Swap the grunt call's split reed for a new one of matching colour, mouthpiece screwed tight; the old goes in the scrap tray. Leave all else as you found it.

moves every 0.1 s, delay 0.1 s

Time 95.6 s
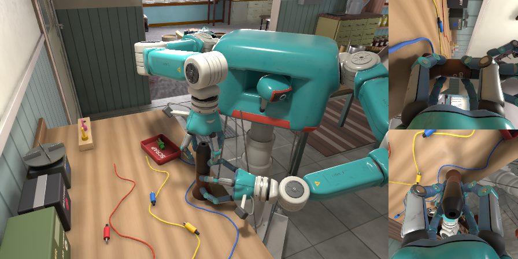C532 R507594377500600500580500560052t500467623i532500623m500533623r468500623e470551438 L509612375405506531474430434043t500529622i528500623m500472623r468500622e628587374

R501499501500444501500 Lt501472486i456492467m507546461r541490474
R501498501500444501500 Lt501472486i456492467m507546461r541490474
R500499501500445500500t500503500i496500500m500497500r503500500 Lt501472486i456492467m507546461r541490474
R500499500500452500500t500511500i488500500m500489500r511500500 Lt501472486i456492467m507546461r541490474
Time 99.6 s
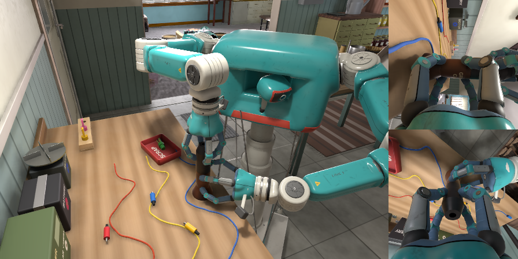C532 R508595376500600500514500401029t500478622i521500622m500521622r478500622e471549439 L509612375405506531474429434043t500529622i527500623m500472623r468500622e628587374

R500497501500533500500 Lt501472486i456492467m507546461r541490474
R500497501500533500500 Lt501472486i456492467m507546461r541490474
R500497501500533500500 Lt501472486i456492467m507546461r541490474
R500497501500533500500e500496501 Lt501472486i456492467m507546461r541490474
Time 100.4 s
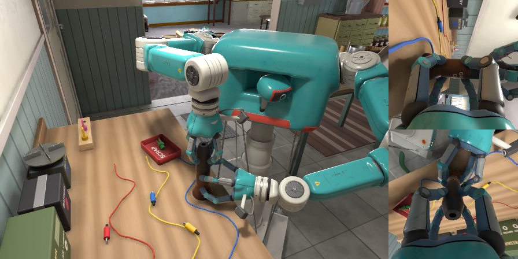C532 R508595376500600500431500427029t500478622i521500622m500521622r478500622e471548439 L509612375405506532473429434044t500529622i527500623m500472623r468500622e627587374

Ri459499465r541499465 L500498501t501472486i456492467m507546462r541490475
Lt501472486i456492467m507546462r541490475
Lt501472486i456492467m507546462r541490475
R501498501500502500500 Lt501472486i456492467m507546462r541490475
R501498501500506500500 Lt501472486i456492467m507546462r541490475
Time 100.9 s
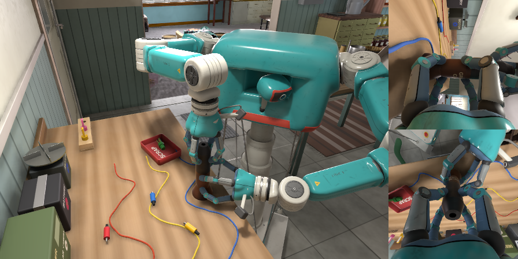C532 R508595376500600500447500415029t500478622i521500622m500521622r478500622e471549439 L509612375405506531474429434043t500529622i528500623m500472623r468500622e627587374

R501498501500510500500i459499465r541499465 Lt501472486i456492467m507546462r541490475
R500498501500510500500i459499465r541499465 Lt501472486i456492467m507546462r541490475
R500498501500509500500i459499465r541499465 Lt501472486i456492467m507546462r541490475
R500498501500509500500i459499465r541499465 Lt501472486i456492467m507546462r541490475
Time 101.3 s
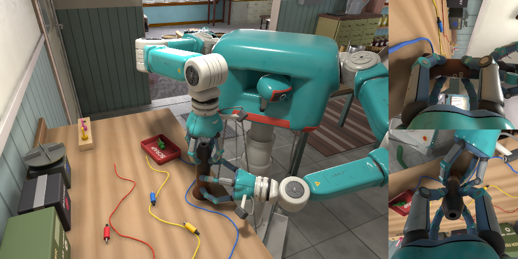C532 R508595376500600500437500422029t500478622i521500622m500521622r478500622e471549438 L509612375405506532474429434044t500529622i528500623m500472623r468500622e627587374

R500498501500508500500i459499465r541499465 Lt501472486i456492467m507546462r541490475
R501498501500506500500i459499465r541499465 Lt501472486i456492467m507546462r541490475
R500498501500504500500i459499465r541499465 Lt501472486i456492467m507546462r541490475
R500498501500499500500i459499465r541499465 L500498501500500500500t501472486i456492467m507546462r541490475
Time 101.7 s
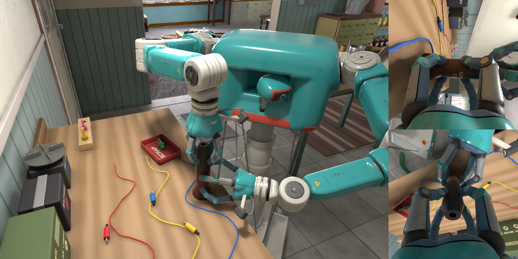C532 R508595376500600500430501429029t500478622i521500622m500521622r478500622e471549438 L509612375406506532473429434044t500529622i527500623m500472623r468500622e627587374

Ri459499465r541499465 Lt501472486i456492467m507546462r541490475
Ri459498465m499460467r541499465 Lt501472486i456492467m507546462r541490475
Ri459498465m499460467r541498465 L501499501t501472486i456492467m507546462r541490475
R501499501i459498465r541498464 Lt501472486i456492467m507546462r541490475
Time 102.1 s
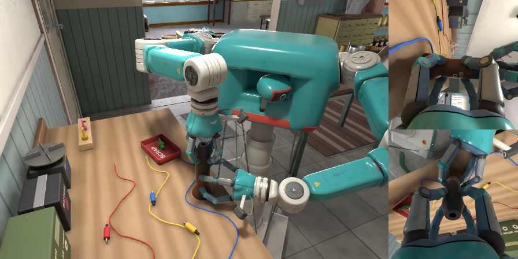C532 R508595376500600501431501427029t500478622i521500622m500521622r478500622e471549439 L509611375406506533473430435044t500529622i528500623m500472623r468500622e627587374

Ri459498465r541498464 Lt501472486i456492467m507546462r541490475
R500498501500502500500i459498465r541498464 Lt501472486i456492467m507546462r541490475
R500498501500503500500i459498465r541498464 Lt501472486i456492467m507546462r541490475
R500498501500504500500i459498465r541498464 Lt501472486i456492467m507546462r541490475
Ri459498465r541498464 Lt501472485i456492466m507546462r541490474
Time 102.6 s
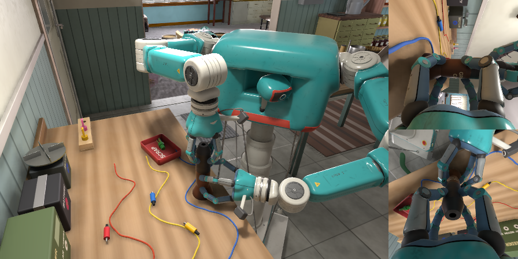C532 R508595376501600501430501429029t500478622i521500622m500521622r478500622e471549438 L509612375406506533472430435044t500529622i527500623m500472623r468500622e627587374

Ri459498465m499460466r541498464 Lt501471485i456492466m507546462r541490474
Ri459498465m499460466r541498464 Lt501471485i456492466m507546462r541490474
Ri459498465r541498464 Lt501472485i456492466m507546462r541490474
Ri459498465r541498464 Lt501472485i456492466m507546462r541490474
Ri459498465r541498464 Lt501472485i456492466m507546462r541490474
Ri459498465r541498464 Lt501472485i456492466m507546462r541490474
Ri459498465r541498464 Lt501472485i456492466m507546462r541490474
R501497501i459498465r541498464 Lt501472485i456492466m507546462r541490474
Ri459498465r541498464 Lt501472485i456492466m507546462r541490474
Ri459498465m499460466r541498464 Lt501472485i456492466m507546462r541490474
Ri459498465m499460466r541498464 Lt501472485i456492466m507546462r541490474
Ri459498465m499460466r541498464 Lt501472485i456492466m507546462r541490474
R500498501500498500500i459498465m499460466r541498464 Lt501472485i456492466m507546462r541490474
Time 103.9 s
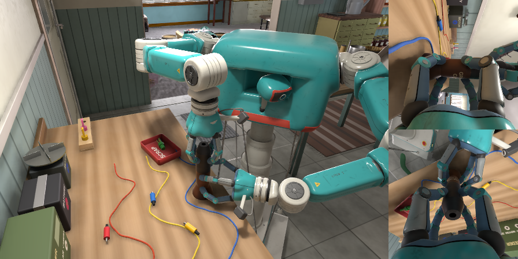C532 R508595376501600501429501429029t500478622i521500622m500521622r478500622e471549438 L509611375406506534472430435044t500529622i527500623m500472623r468500622e627587374

R500498501500493501500i459498465m499460467r541498464 Lt501476489i460494473m506542469r537493480
R500499501500494501500i459498465m499460467r541498464 Lt500491497i483497494m503518493r515497496
R501499501t500526483i464498474m499466475r536498473 Lt500501500i501500500m500499500r499500500
Rt500511495i484499493m500485493r516499493 Lt500502500i502500500m500498500r498500500
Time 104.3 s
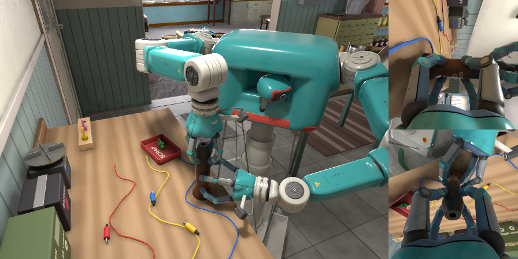C532 R508595376500600501435500424029t500478622i521500622m500521622r478500622e471549438 L509612375406506532473429434045t500529622i528500623m500471623r468500623e627587374

R501498501t500499500i500500501m500500501r500500501 L500498501t500503500i503500500m500497500r498500500
Rt500498500i502500500m500502500r498500500 Lt500503500i504500500m500496500r497500500
R500497501t500497500i502500500m500502500r498500500 Lt500512500i515500499m500486499r489500500
R500491501t500497500i503500499m500503499r497500499 Lt500520500i523500499m500478499r480500500
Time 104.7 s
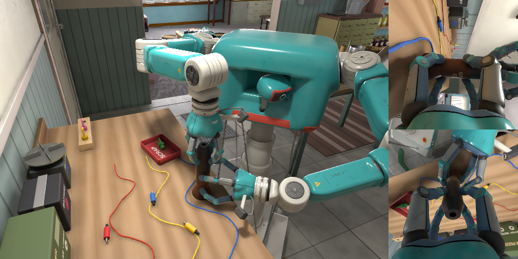C532 R508595376500600501435500424035t500475622i524500623m500523623r476500623e471549438 L509612375406506532473430434053t500533623i531500623m500467623r464500623e627587374

R501483501t500488501i513500500m500513500r488500500 L501498501t500514500i517500499m500483499r483500500
R501474501t500488501i514500500m500514501r487500501 L507498499i508500500m500492500r494500500
R501468502 L514498496m500499500r501500500
R501464505 L522497493t500499500
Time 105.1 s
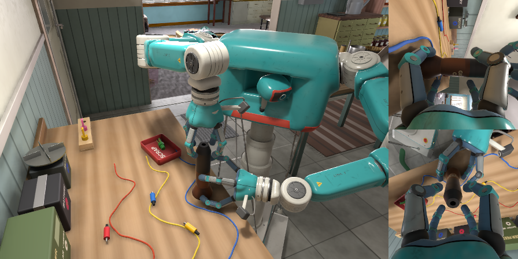C532 R508587376500600501435500424057t500464623i535500623m500534623r465500623e472546438 L510611374406506532473429434086t500549623i549500623m500450623r449500623e628587374

R501463509t500498500m500503500r497500500 L527496493
R501467518e494479510 L531491491m500501500
R501472526e486477517 L533486490
R500479525e486482516 L533480490
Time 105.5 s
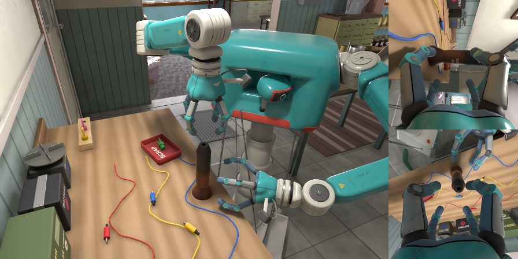C532 R508573381500600500435500424063t500461623i539500623m500538623r462500623e472538441 L522609370405506532473429434084t500548623i549500623m500451623r451500623e638585373

R500487518e490490511 L530476491
R501494509 L523478493
L515485496
L507492499
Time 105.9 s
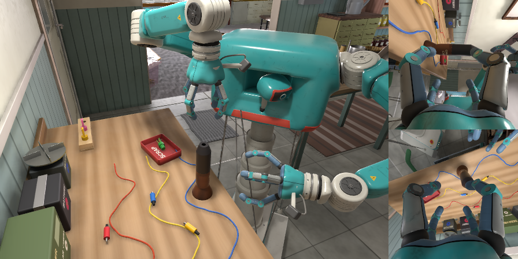C532 R508568388500600501435500424064t500461623i539500623m500539623r461500623e468533445 L534601366405506532473429434084t500548623i549500623m500451623r451500623e650577373

R500498501
hold
hold
hold
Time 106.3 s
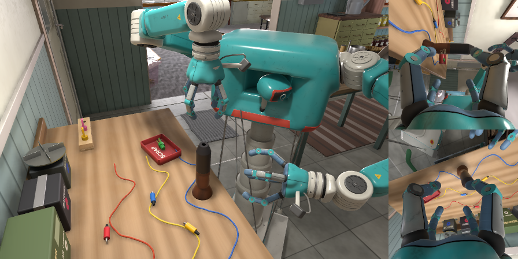C532 R508568388500600501435500424064t500461623i539500623m500539623r461500623e468533445 L535600366406506532473429434084t500548623i549500623m500451623r451500623e651576373

hold
hold
hold
hold
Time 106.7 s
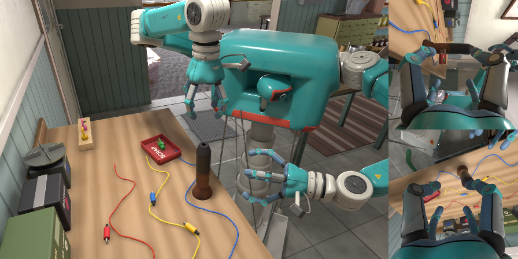C532 R508568388500600501435500424064t500461623i539500623m500539623r461500623e468533445 L535600366406506532473429435084t500548623i549500623m500451623r451500623e651576373

hold
hold
hold
hold
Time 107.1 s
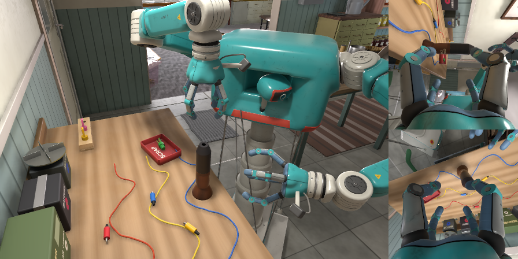C532 R508568388500600501435500424064t500461623i539500623m500539623r461500623e468533445 L535600366406506532473429434084t500548623i549500623m500451623r451500623e651576373

done
